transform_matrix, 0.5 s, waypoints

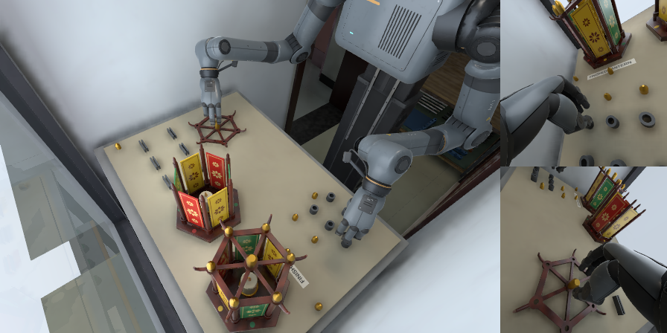R 462 -299 79, -1 0 -100, 57 82 0, 35, tips 16 21 124, 26 73 125, 6 73 125, -13 40 66. L 422 273 86, -1 -1 -100, -90 -43 1, 13, tips 16 -32 123, 25 -62 124, 6 -62 125, -13 -40 66. Base. Camera 827 353 748, -39 -47 -79, -80 60 4
right matrix: -0.825 0.565 -0.011 0.462 0.565 0.825 0.002 -0.299 0.011 -0.005 -1.000 0.079; gripper: 0.035; thumb: 0.016 0.021 0.124; index: 0.026 0.073 0.125; middle: 0.006 0.073 0.125; ring: -0.013 0.040 0.066
left matrix: 0.426 -0.904 -0.005 0.422 -0.904 -0.426 -0.008 0.273 0.005 0.008 -1.000 0.086; gripper: 0.013; thumb: 0.016 -0.032 0.123; index: 0.025 -0.062 0.124; middle: 0.006 -0.062 0.125; ring: -0.013 -0.040 0.066
base: 0.000 0.000 0.000

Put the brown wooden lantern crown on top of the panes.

right matrix: -0.825 0.565 -0.011 0.461 0.565 0.825 0.002 -0.299 0.010 -0.005 -1.000 0.045; gripper: 0.028; thumb: 0.017 0.024 0.124; index: 0.026 0.070 0.125; middle: 0.006 0.070 0.124
left matrix: 0.426 -0.905 -0.005 0.422 -0.904 -0.426 -0.008 0.274 0.005 0.008 -1.000 0.086; thumb: 0.017 -0.032 0.123; index: 0.025 -0.061 0.124; middle: 0.006 -0.062 0.124; ring: -0.013 -0.040 0.067
